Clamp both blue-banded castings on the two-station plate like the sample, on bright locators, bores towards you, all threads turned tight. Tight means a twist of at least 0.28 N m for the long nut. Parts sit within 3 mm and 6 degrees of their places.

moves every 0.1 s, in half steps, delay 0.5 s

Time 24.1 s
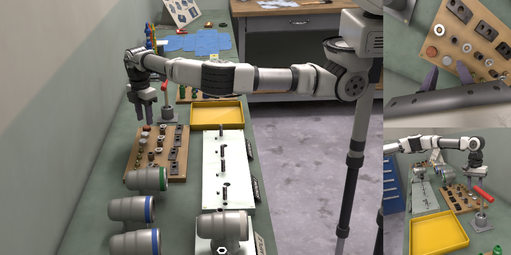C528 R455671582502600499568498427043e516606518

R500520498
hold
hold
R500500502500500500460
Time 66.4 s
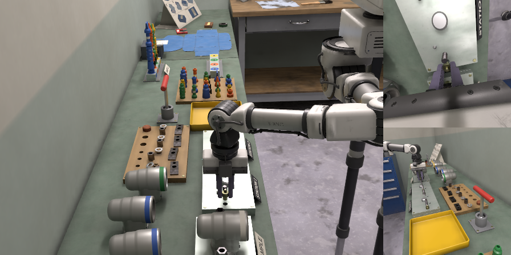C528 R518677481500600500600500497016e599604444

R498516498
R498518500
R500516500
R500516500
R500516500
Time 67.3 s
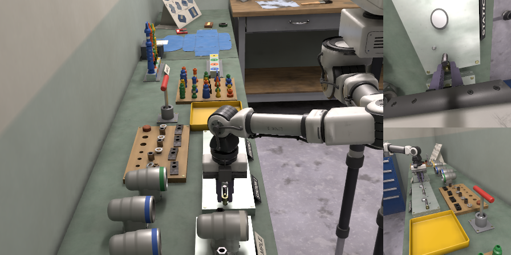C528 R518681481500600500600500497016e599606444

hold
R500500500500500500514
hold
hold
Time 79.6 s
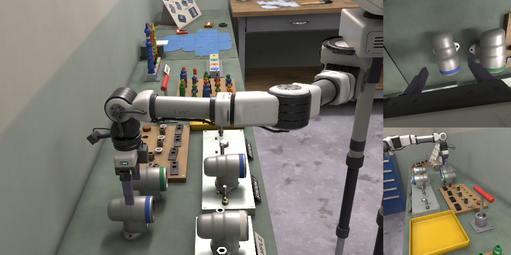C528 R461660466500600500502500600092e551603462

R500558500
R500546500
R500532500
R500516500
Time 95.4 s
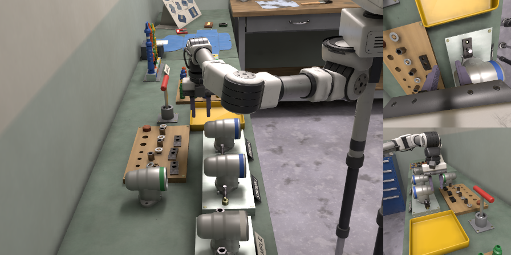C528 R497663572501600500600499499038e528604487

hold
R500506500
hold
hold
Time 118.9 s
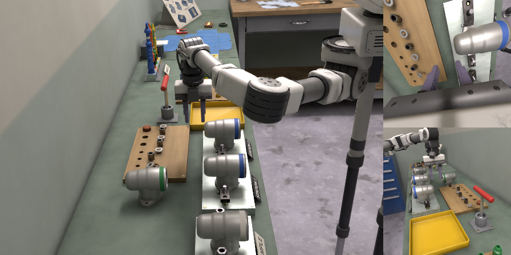C528 R495656556501600500600499498039e536602476

R437546592
R445566580
R460574556
R477568528
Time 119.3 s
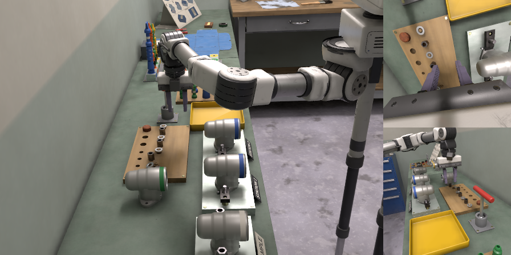C528 R479659581501600500600499498039e522604498

R491546505
R498522500
hold
hold
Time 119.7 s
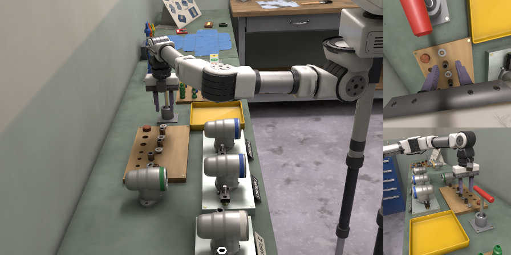C528 R470669595501600499600499497039e516610517

hold
R498516498
R498532498
R498542498
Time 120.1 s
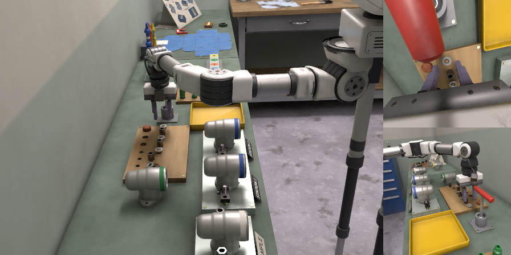C528 R469675596500600500600500497039e515613518

R500536500
R500522500
R500512498500500500500
hold
R500500500
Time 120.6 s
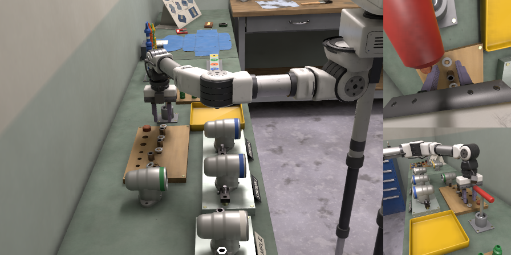C528 R469680596500600500600500497039e515616518

R500498500500500500461
hold
R500500500
hold
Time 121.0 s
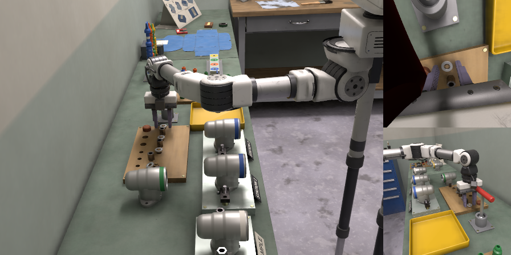C528 R469684595500600500600500497039e515617518

hold
hold
hold
hold
R500480502
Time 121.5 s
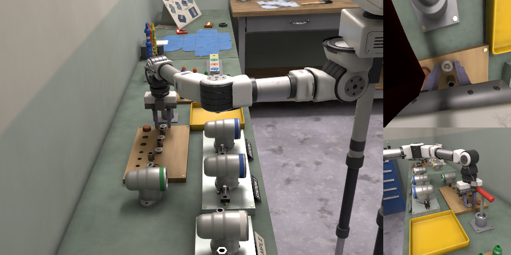C528 R469683595500600500600500497025e515617518

R504456500
R519426494
R540412484
R570418472
R595440462
R610462454498500498500
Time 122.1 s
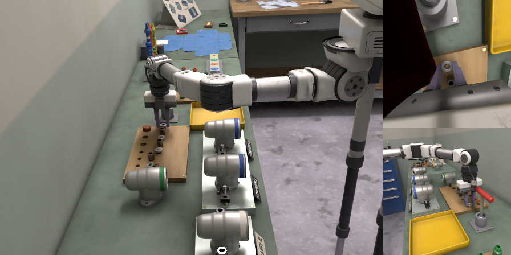C528 R469679596500600500600500497025e515615518

R616476453e528490427
R620488451e532492427
R620500453e534494429
R612518454e531506441
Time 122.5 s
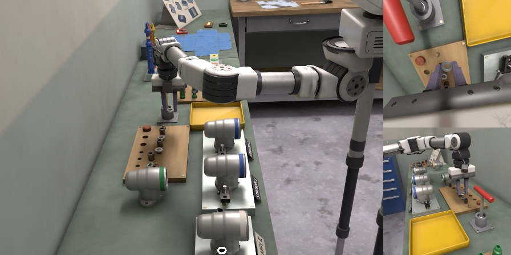C528 R482663591499600501600501497025e519606507

R597536461e526518451
R563550475
R529548489
R508532497
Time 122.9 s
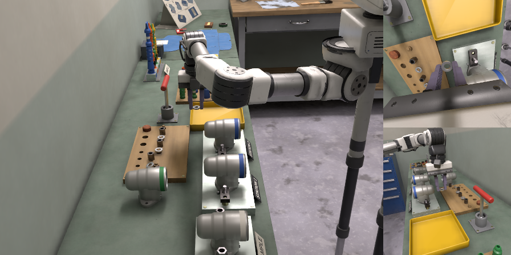C528 R506660581499600500600501497025e525603492

hold
hold
hold
R500500502
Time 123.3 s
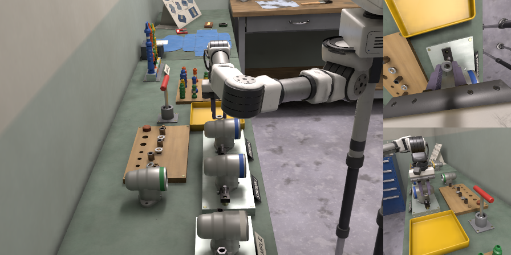C528 R519668575500600500600500497025e529607485

hold
hold
R500506500
R502510498
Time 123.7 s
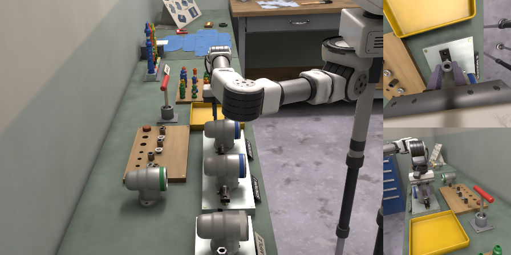C528 R520670575500600500600500497025e529608485

R502514498
R500514500
R500514500
R500516500
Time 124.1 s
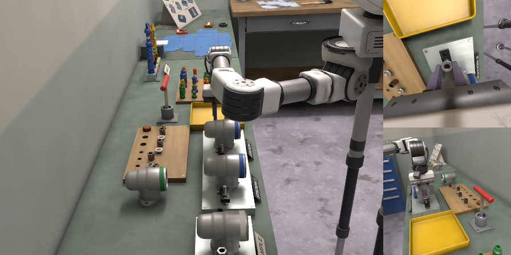C528 R520670575500600500600500497025e529608485

R500516500
R500516500
R500512500
R500510500
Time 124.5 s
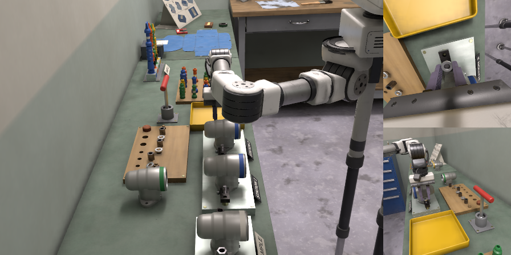C528 R520673575500600500600500497025e529610485

hold
hold
hold
R500500500500500500514
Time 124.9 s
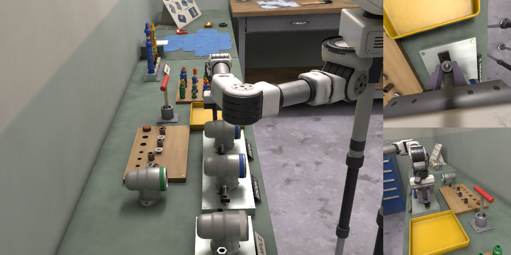C528 R520676575500600500600500497025e528611485

hold
hold
hold
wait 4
R500494500
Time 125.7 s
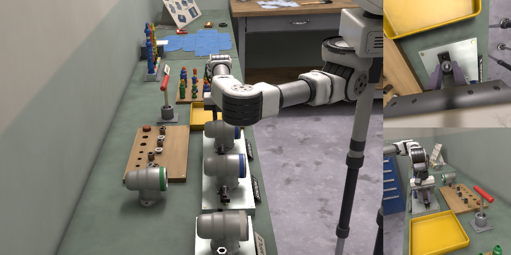C528 R520677575500600500600500497025e528611485

R500474500
R490454499
R454442499
R413444500
R383460501
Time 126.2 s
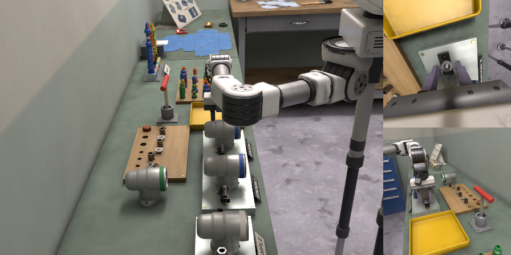C528 R520677575500600500600500497039e528611485

R369480499
R365494499
R365506499500500502500
R373528500
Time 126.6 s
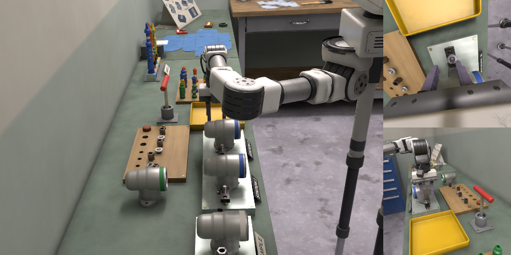C528 R511666575500600500600500497039e528606486

R389548500
R430558500
R468554500
R492534499
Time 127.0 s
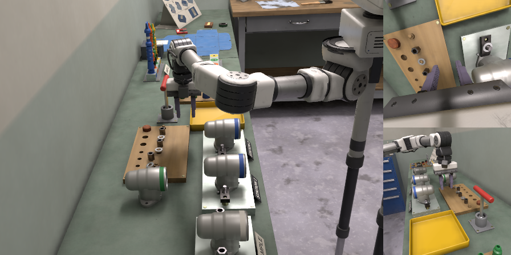C528 R484664575501600500600499497039e524606494

R498512500
hold
hold
R500516500
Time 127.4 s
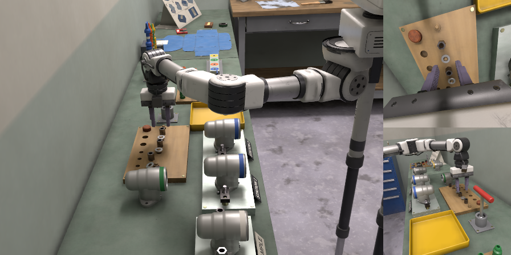C528 R468674575501600500600499497039e520612501

R500532500
R502542500
R500536500
R500522500
R500508500
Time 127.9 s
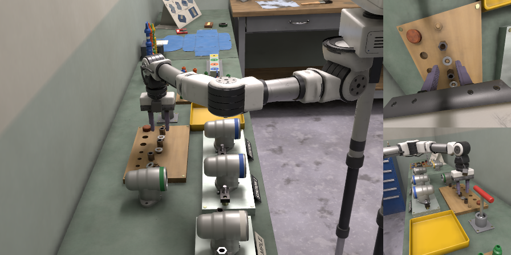C528 R468675575500600500600500497039e520613501

hold
R500500500500500500461
hold
hold
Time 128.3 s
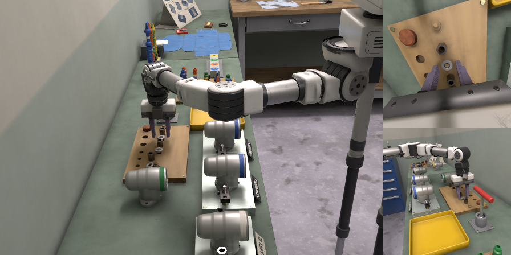C528 R468683575500600500600500497039e520616501

hold
hold
hold
hold
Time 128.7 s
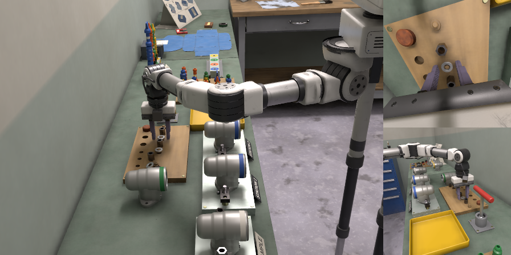C528 R468684575500600500600500497030e520616501

hold
R500476500
R504450496e503480494
R518424480e513472471
R539416460e523460452
R560426434e541460424
R578448416
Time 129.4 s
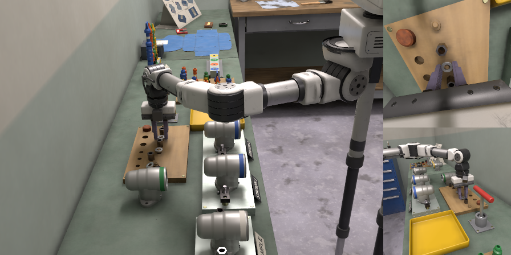C528 R468682575500600500600500497025e520616501

R587466405
R591476404
R591484404
R592490402
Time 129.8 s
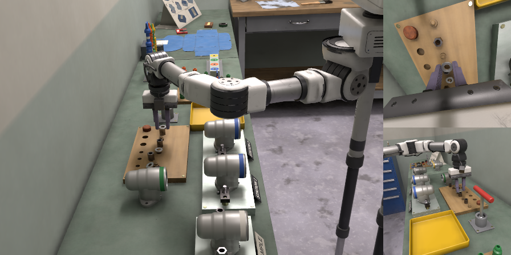C528 R473668569499600500600501497025e525608491

R592498402
R592506402498500498500
R587520407
R578534416
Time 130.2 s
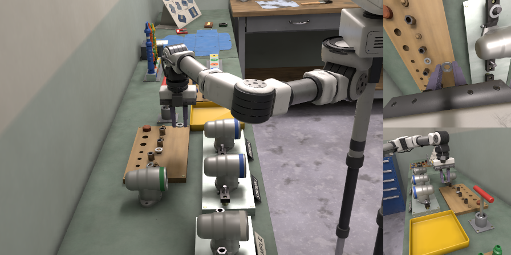C528 R493660548499600500600501497025e541605470

R553546444
R527548473
R509534493
R502514498
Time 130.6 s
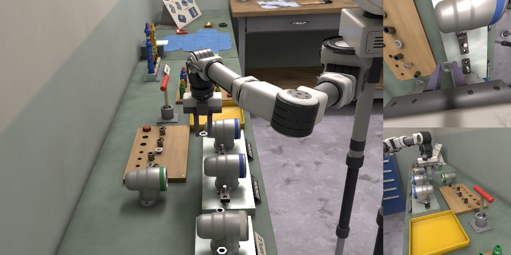C528 R509660530499600500600501497025e563606454

hold
hold
R498504500
R496510500
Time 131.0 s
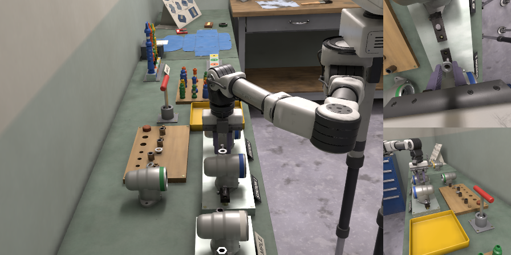C528 R519669520500600500600500497025e574611449

R498514500
R500514500
R500516500
R500516500
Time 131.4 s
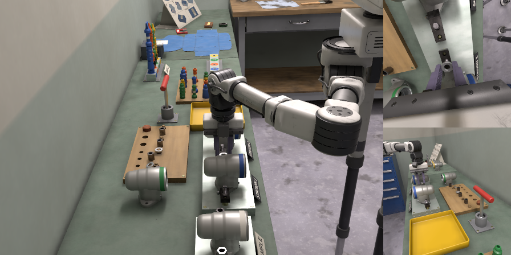C528 R519670520500600500600500497025e574611448

R500516500
R500514500
R500512500
R500510500
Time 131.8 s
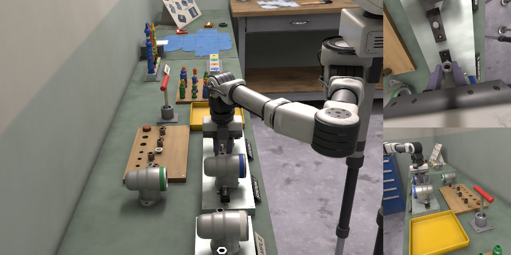C528 R519673520500600500600500497025e574613448

hold
hold
hold
R500500500500500500513
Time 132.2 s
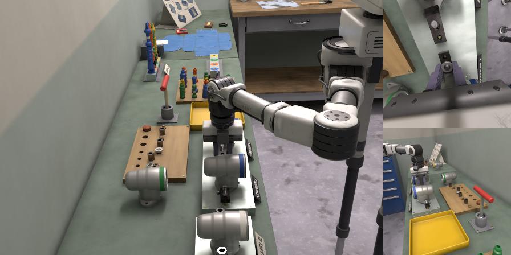C528 R519676520500600500600500497025e574614448

hold
hold
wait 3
R500486500
R500464500
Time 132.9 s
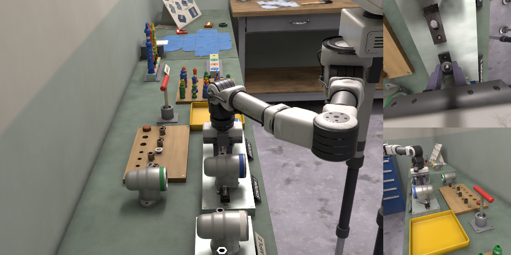C528 R519677520500600500600500497025e574615448

R482440502496482500500
R449426508492452499500e445452528
R416436515486424496500e412446547
R397462519483406494500e394448565
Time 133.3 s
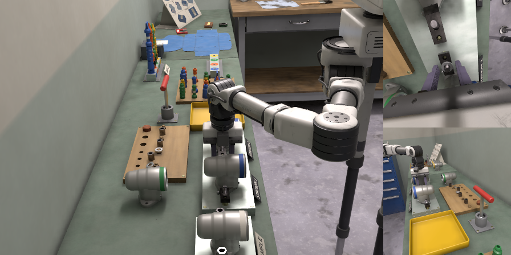C528 R519676520500600500600500497038e574614448

R389484522483396490500e389464576
R387498524485394486500
R387508524488394485500
R388516526490394483500
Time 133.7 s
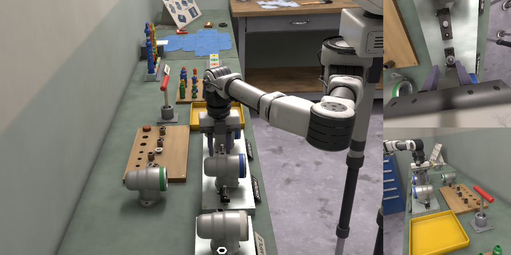C528 R512664521501600496598500519038e564605453

R390530528494396481500
R392548528496398479500
R413560522500418484500
R448564512501452492500
